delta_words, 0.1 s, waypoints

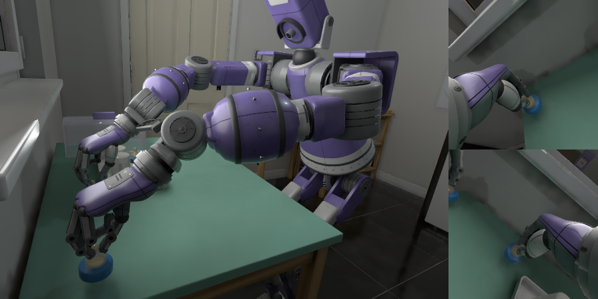R -286 284 575, -15 98 -12, -77 -19 -61, 3, tips 16 39 125, 23 57 125, 7 56 126, -10 42 57. L -180 285 352, -16 98 -10, 83 19 52, 3, tips 15 -37 124, 24 -54 125, 6 -56 126, -10 -42 56. Base. Camera 1142, 2 30 95, 100 -7 0

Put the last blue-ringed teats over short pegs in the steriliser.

R right 39 up 27 away 21 tipaway 0 close 3t500510497i499497500m499494497r500500500 L right 26 up 19 away 35 cw 6 close 3t501490496i499504498m500506498r500500500 B499500500
